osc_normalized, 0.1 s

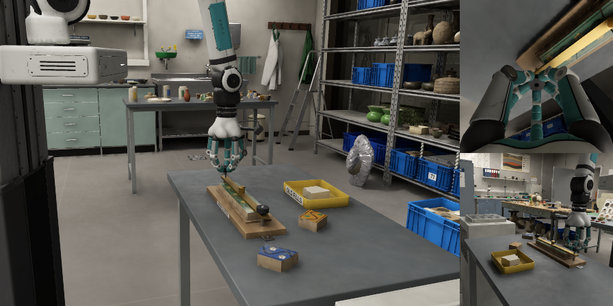R 448 176 82, 0 -1 -100, -98 -19 0, 24, tips 0 -19 145, 18 -6 145, 13 17 146, -11 16 145, -18 -6 145. Base. Camera 406 -988 397, 4 97 -23, 100 -4 2

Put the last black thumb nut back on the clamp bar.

[-0.007, -0.004, -0.008, 0.000, 0.000, 0.000, 0.88, 0.000, 0.000, 0.000, 0.000, 0.000, 0.000, 0.000, 0.000, 0.000, 0.000, 0.000, 0.000, 0.000, 0.000, 0.000, 0.000, 0.000, 0.000]
